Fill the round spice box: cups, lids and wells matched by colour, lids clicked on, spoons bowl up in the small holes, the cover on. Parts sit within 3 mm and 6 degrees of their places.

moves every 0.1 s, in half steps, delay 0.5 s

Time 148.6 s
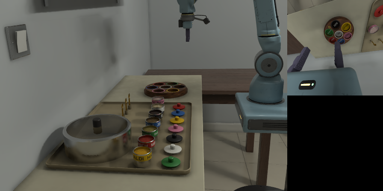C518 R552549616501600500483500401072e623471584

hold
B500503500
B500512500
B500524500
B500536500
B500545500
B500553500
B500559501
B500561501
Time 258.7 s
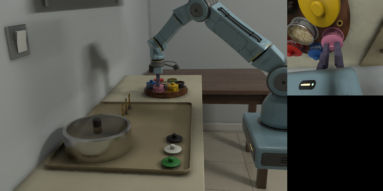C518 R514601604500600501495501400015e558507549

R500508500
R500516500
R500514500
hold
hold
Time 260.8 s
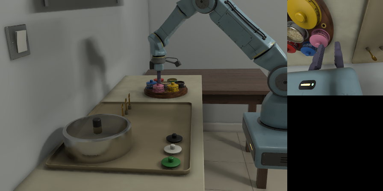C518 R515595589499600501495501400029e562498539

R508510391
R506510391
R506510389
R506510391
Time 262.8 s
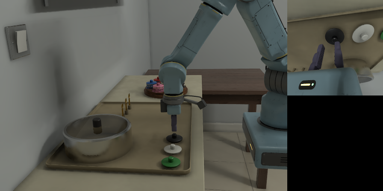C518 R522605476500600500496500400029e574490478

hold
hold
R500508502
R498516502
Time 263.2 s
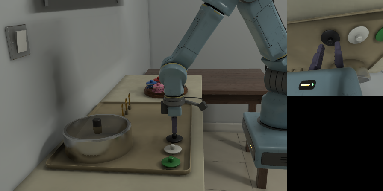C518 R522605474500600500496500400029e574490477

R498522504
R500524504
R500522502
R500516502
R500508502
hold
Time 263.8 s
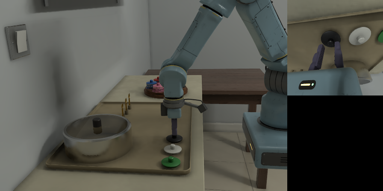C518 R522607475500600500496500400029e573491477

hold
R500500500500500500471
hold
hold
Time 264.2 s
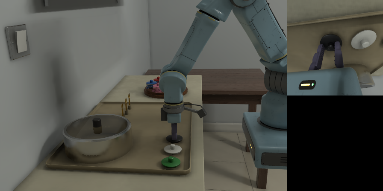C518 R522611475500600500496500400029e570493477

hold
hold
hold
R500498498
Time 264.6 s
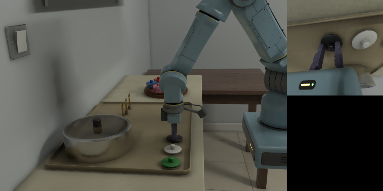C518 R522611475500600500496500400023e570493477

R500488500
R500472502
R501448512
R504430526
R508428554
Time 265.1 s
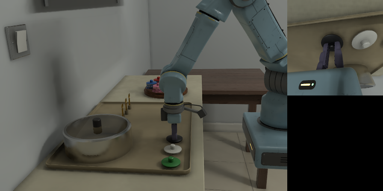C518 R522611475500600500496500400015e570493477

R512440579
R513464597
R515484603500500500500e513484547
R516494607e505490546
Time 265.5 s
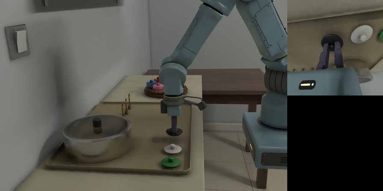C518 R522603477500600500495500400015e574490478

R516496609e501492546
R514498607
R514498607
R516496609
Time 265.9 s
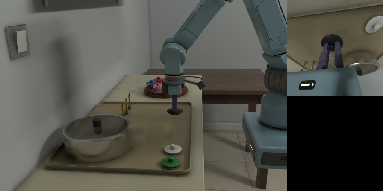C518 R524592494500600500495500400015e581482489

R516496609
R516498607
R516498609
R514496607500500502500
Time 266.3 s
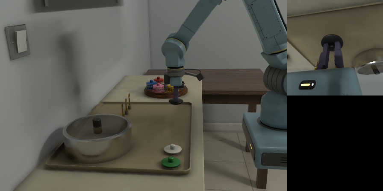C518 R528591518500600500496500400015e582481499

R514496607
R516498609
R516498609
R516496609502500500500
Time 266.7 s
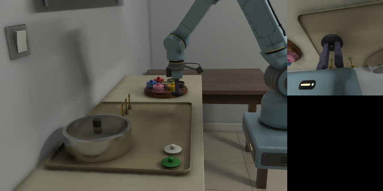C518 R531591542501600500496500400015e580481510

R516496609e482520551
R516498609
R514498609
R516498609
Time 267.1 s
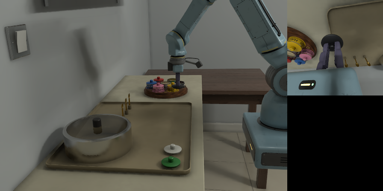C518 R535590565500600499496499400015e578483522

R515500605
R513506597
R512512581
R508516558
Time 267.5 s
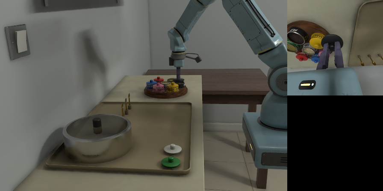C518 R538590589500600500496500400015e574487534

R505518536
R501514516
R500508506
hold
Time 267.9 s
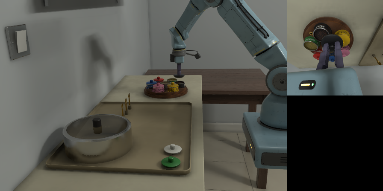C518 R541590611500600499496500400015e572494548

hold
hold
hold
hold
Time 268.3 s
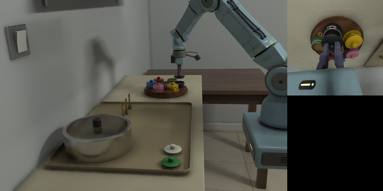C518 R542594618500600500496500400015e571498555

R500512500
R500524500
R500532500
R502530500
R500528500
R500526500
R500524500
